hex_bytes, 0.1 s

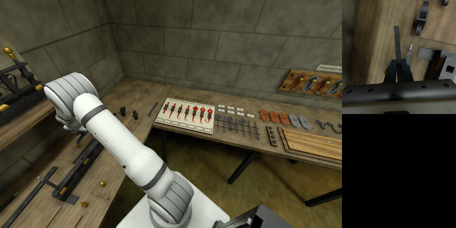R -544 671 517, -20 94 27, 98 20 4, 11. Base. Camera 774, 0 70 72, 100 0 0

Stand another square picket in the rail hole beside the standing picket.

7058247257D96BC8CEFFF800800800
